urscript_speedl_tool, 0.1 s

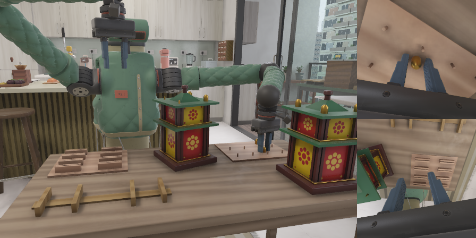R -181 7 747, 0 100 0, -87 0 -49, 40. L 340 332 955, 0 100 0, -87 0 -49, 28. Camera 1115, 0 22 98, 100 -1 0

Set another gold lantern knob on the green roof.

speedl(in_tool([0.000, 0.000, 0.000, 0.00, 0.00, 0.00]), a=5) # right
rq_move(162) # right
speedl(in_tool([0.000, 0.000, 0.000, 0.00, 0.00, 0.00]), a=5) # left
rq_move(255) # left
